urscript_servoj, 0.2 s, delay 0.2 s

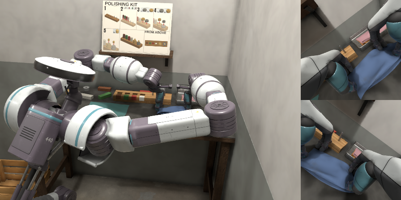R joints -21 118 65 103 95 -50 11, 823 -292 830, 0 1 -100, 87 50 0, 33, tips 21 31 153, 30 85 155, 5 85 154. L joints 145 13 -94 103 67 -98 107, 749 -134 826, -1 0 -100, -94 -34 0, 40, tips 21 -28 153, 30 -88 155, 6 -88 154. Torso joints 166. Base. Camera -586 -866 1582, 78 46 -43, 52 -85 3
servoj([-0.3669, 2.0676, 1.1404, 1.7983, 1.6665, -0.8687, 0.1965]) # right
rq_move(184) # right
set_thumb([0.021, 0.031, 0.153]) # right
set_index([0.030, 0.085, 0.155]) # right
set_middle([0.005, 0.085, 0.154]) # right
servoj([2.5359, 0.2299, -1.6466, 1.7984, 1.1767, -1.7115, 1.8757]) # left
rq_move(170) # left
set_thumb([0.021, -0.028, 0.153]) # left
set_index([0.030, -0.088, 0.155]) # left
set_middle([0.006, -0.088, 0.154]) # left
set_torso([0.166])
set_base([0.000, 0.000, 0.0000])

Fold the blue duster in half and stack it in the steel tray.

servoj([-0.3742, 2.0652, 1.1351, 1.7954, 1.6641, -0.8592, 0.1901]) # right
rq_move(182) # right
set_thumb([0.022, 0.031, 0.153]) # right
servoj([2.5288, 0.2224, -1.6502, 1.7906, 1.1695, -1.7082, 1.8776]) # left
set_thumb([0.022, -0.028, 0.153]) # left
set_index([0.030, -0.088, 0.154]) # left
set_middle([0.006, -0.089, 0.155]) # left
